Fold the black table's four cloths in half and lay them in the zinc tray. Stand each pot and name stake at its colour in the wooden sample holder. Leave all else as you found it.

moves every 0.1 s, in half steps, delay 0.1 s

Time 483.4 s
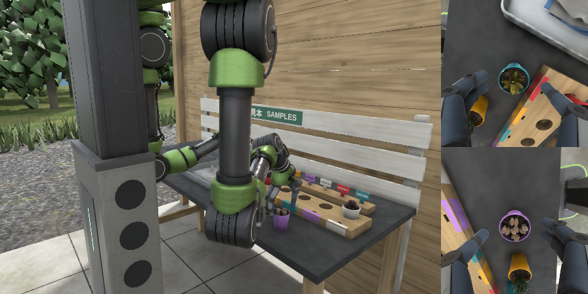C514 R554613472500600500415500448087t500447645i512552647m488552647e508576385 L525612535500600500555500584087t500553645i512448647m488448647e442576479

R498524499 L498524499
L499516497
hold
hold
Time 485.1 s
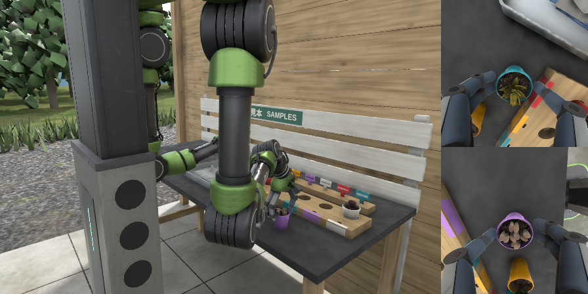C514 R553617472500600500415500448057t500464645i512538646m488538647e508576384 L525617535500600500555500584059t500539645i512462646m488462646e441576479

Rt500499500i500495500m500495500 Lt500495500i500505500m500505500
Rt500498500i500495500m500495500 Lt500495500i500505500m500505500
Rt500503500i500499500m500499500 Lt500501500i500505500m500501500
Rt500508499i500499500m500498500 Lt500499500i500501500m500501500
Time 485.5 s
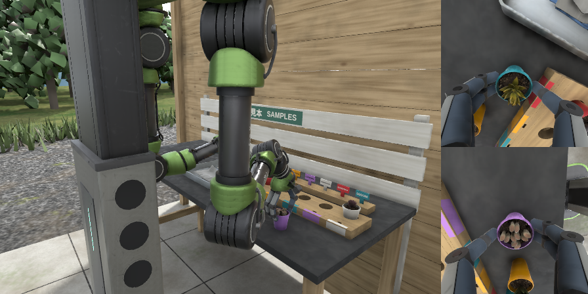C514 R553617472500600500415500448052t500464645i512533647m488533647e508576384 L525617535500600500555500584050t500534646i512467647m488467647e441576479

Rt500510498i500498499m500498499 Lt500495499i500502499m500503499
Ri500496499m500496499 Lt500491498i500503499m500505499
Rt500507499i500494499m500494499 Li500504499
Rm500493499 Lt500493499i500505499m500505499
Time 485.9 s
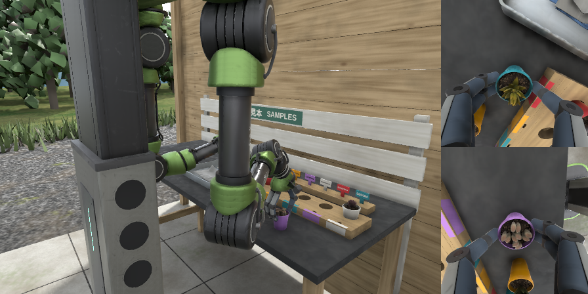C514 R553617472500600500415500448049t500468645i512534647m488535647e508576384 L525617535500600500555500584049t500534645i512468646m488467646e441576479

Lm500506499
hold
hold
R501488498 L498490499
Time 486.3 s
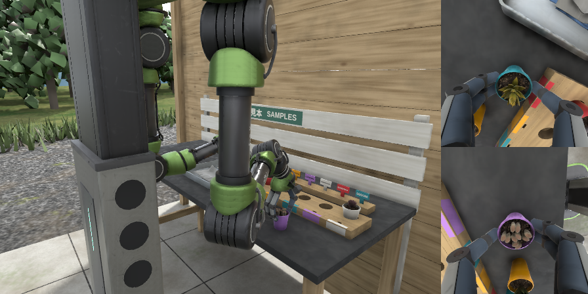C514 R553617472500600500415500448049t500468645i512534647m488534647e508576384 L525617535500600500555500584048t500533645i512468646m488467646e441576479

R501474498 L498480499
R500462500 L500472500
R500458500 L500470500
R506454502 L501466498503500499500
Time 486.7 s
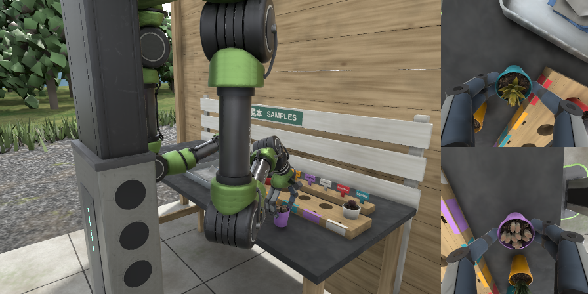C514 R554613472500600500415500448049t500468645i512534647m488534647e508576384 L525614535500600500555500584048t500533645i512468646m488467646e441576479

R513454505 L501464498
R518452508 L503462499
R523454512 L505462498
R533462515 L505460498500502500500
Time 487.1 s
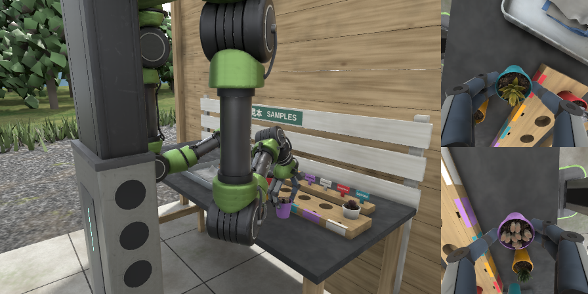C514 R556606474500600500415500448049t500468645i512534647m488534647e509576388 L526609535500600501554499584048t500533645i512468646m488467646e442576480

R542470521 L508460496
R547478522 L515464494500504500500
R550480526 L526470492500506500500
R553480524 L534474493500506500500
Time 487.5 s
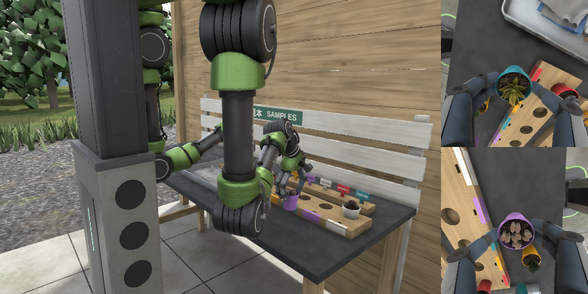C514 R563601477500600500415500448049t500468645i512534647m488534647e512576395 L528602534501600501556499583048t500533645i512468646m488467646e445576481

R555480525 L537478491499508502500
R554486527 L539478492500508500500
R555492530 L539480492500508500500
R556496528 L539486492498508499500
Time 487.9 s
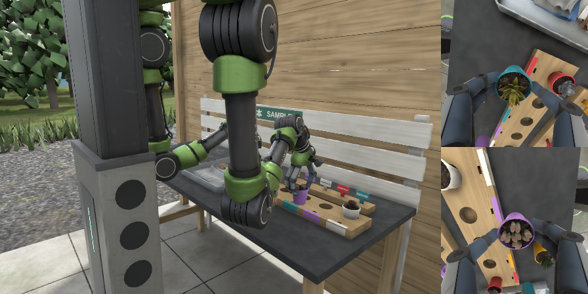C514 R573598482500600499415500448049t500468645i512534647m488534647e517575403 L534599533500600501560499580048t500533645i512468646m488467646e451576484

R556498528 L539490490498508499500
R556498528 L541494491500508500500
R554498527 L541494491501508498500
R554496527 L541496493501508498500
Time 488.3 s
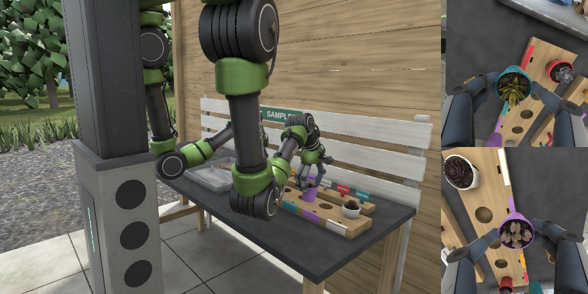C514 R582598487500600499415500448049t500468645i512534647m488534647e522574410 L541597532500600500563500578048t500533645i512468646m488467646e456575486

R552498526503500499500 L541496493501508498500
R550502526 L539498492500508500500
R547506524 L536498493500508500500
R543512521 L536500493500508500500
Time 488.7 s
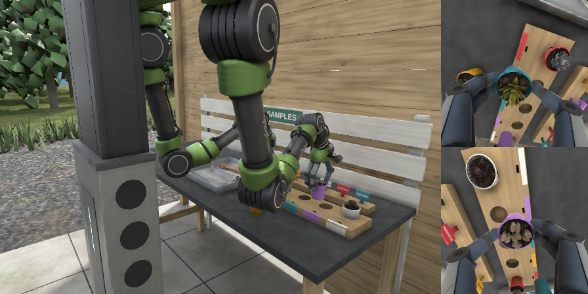C514 R592599492500600500415500448049t500468645i512534647m488534647e528572416 L548597531500600501567499574048t500533645i512468646m488467646e461574488

R540516520 L534500493500508500500
R537518517 L532500494
R531520515 L530500493501506498500
R520524509 L527500495501506498500
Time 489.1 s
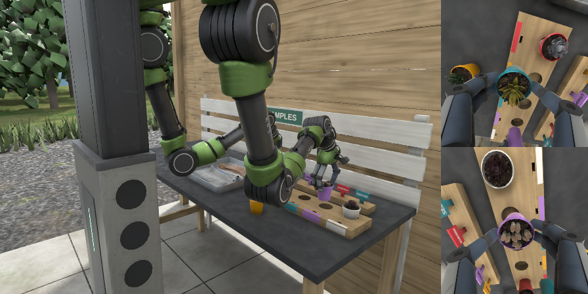C514 R599602495500600500415500448049t500468645i512534647m488534647e532570420 L554598530500600500570500572048t500533645i512468646m488467646e466573489

R509528503 L523498495501506498500
R502522501 L514498496500504500500
hold
hold
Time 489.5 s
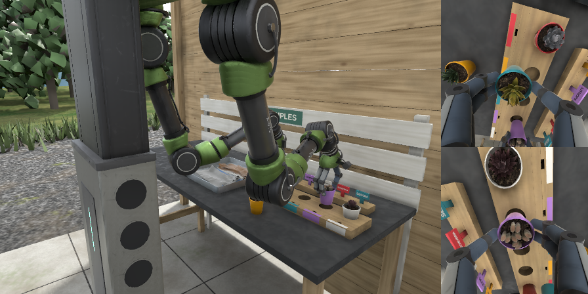C514 R601606496500600500415500448049t500468645i512534647m488534647e533569421 L558598529501600501572499569048t500533645i512468646m488467646e469573489

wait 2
R499500497
R499506497
R497510497
R496512499
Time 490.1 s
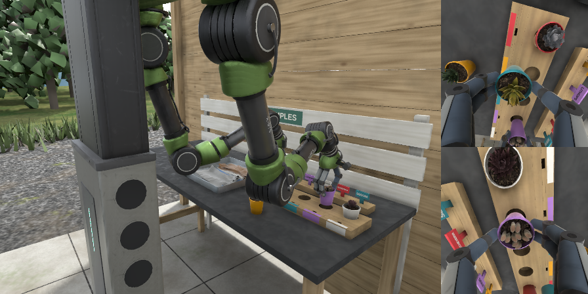C514 R601606496500600500415500448049t500468645i512534647m488534647e533569421 L558598529501600501572499569048t500533645i512468646m488467646e469573490

R496512499
R498512499
R498512499
R498510499
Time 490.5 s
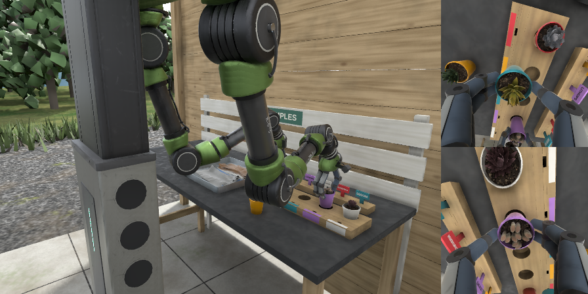C514 R601609496500600500415500448049t500468645i512534647m488534647e533569420 L558598529501600501572499569048t500533645i512468646m488467646e469573490

R498510499
R498510499
R498510499
R499510497
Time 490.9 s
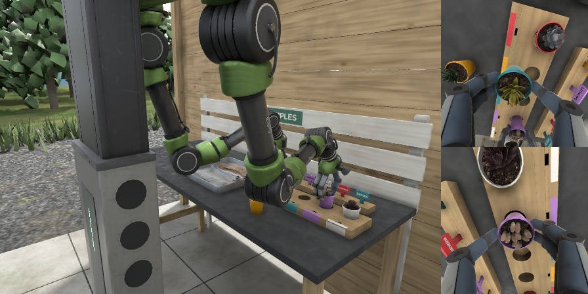C514 R601611496500600500415500448049t500468645i512534647m488534647e532570420 L558598529501600501572499569048t500533645i512468646m488467646e469573490

R499512497
R499512497
R498512499
R498510499
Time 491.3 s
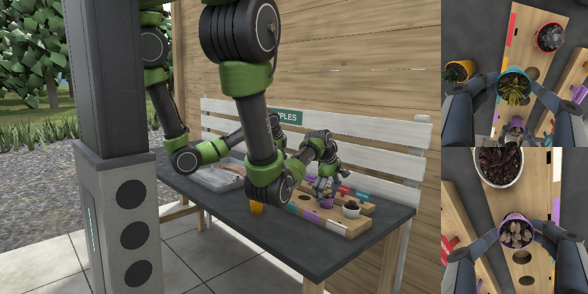C514 R601613496500600500415500448049t500468645i512534647m488534647e532570419 L558598529501600501572499569048t500533645i512468646m488467646e469573490

R498508499
hold
hold
R498498499
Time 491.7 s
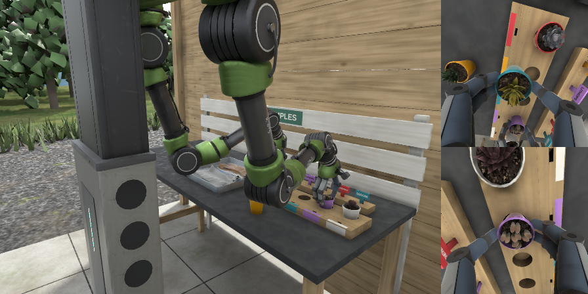C514 R601615496500600500415500448049t500468645i512534646m488534647e532570419 L558598529501600501572499569048t500533645i512468646m488467646e469573490

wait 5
Rt500505499i500496499m500496499
Rt500502500i500499500m500499500
Rt500499500i500501500m500501500
Rt500498500i500502500m500502500
Rt500497500i500503500m500503500
Rt500496500i500505500m500504500
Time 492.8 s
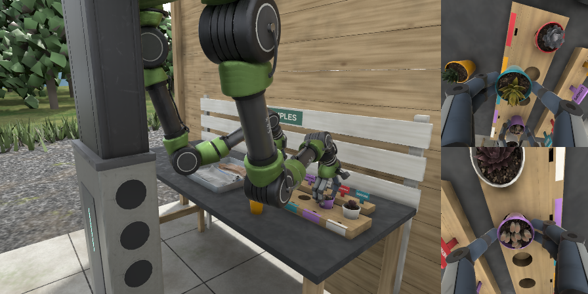C514 R601615496500600500415500448052t500466645i512535646m488535647e532570419 L558598529501600501572499569048t500533645i512468646m488467646e469573490

Rt500487500i500512500m500512500
R499498497t500487500
Ri500508500
hold
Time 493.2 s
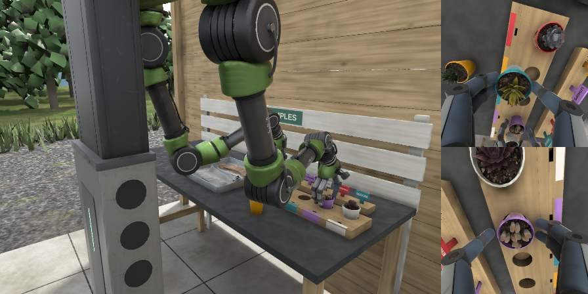C514 R600615496500600500415500448072t500455645i512544647m488544647e532570419 L558598529501600501572499569048t500533645i512468646m488467646e469573490

hold
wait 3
R498484499 L504498495
R498468499499502502500 L511498491500502500500
R500452500 L517498489
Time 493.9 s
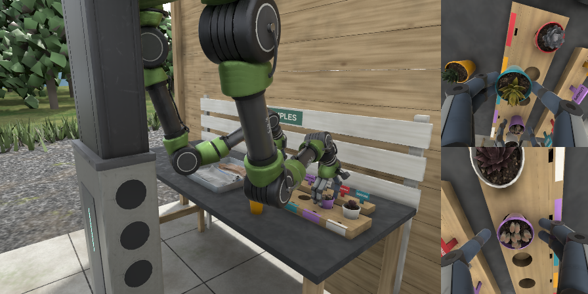C514 R600614496500600500415500448079t500451645i512548646m488547647e532570419 L558598529501600501572499569048t500533645i512468646m488467646e469573490

R501446498 L522498486500504500500
R501440498 L523498487
R499436496 L524500485500504500500
R501434490500502500500 L524500485498504499500
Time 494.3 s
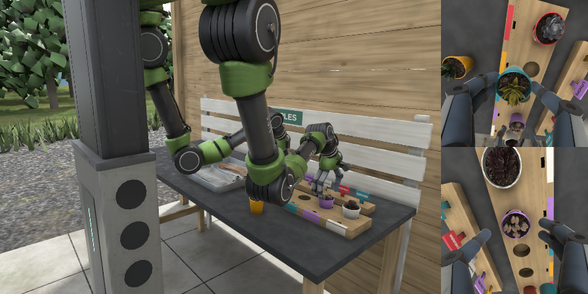C514 R601606496499600500414500449079t500451645i512548646m488547647e533569421 L562598527500600501573499568048t500533645i512468646m488467646e472572490

R505436480500504500500 L527498484498504499500
R512440466498508499500 L529498483500504500500
R516446455498514499500 L529500483500504500500
R519452445500516500500 L531500483500504500500
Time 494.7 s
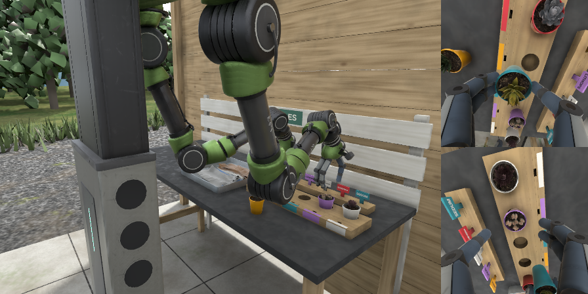C514 R602595494500600500413500450079t500451645i512548646m488547647e535568422 L567598525500600500575500566048t500533645i512468646m488467646e475571490

R519460437500518500500 L532500481500504500500
R518470430500516500500 L532498481500504500500
R517480425500516500500 L532498481500504500500
R514486422499516502500 L531502483500504500500
